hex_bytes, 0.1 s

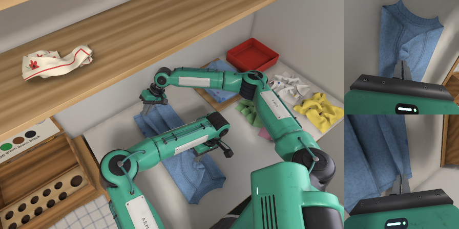R -189 906 661, -49 82 -30, -70 -58 -42, 4. L 47 900 413, -29 94 -18, -80 -34 -50, 3. Base. Camera 938, -5 81 58, 100 7 0

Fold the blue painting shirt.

7FC80E809800800800FAA7F980B811800800800FC8800800800
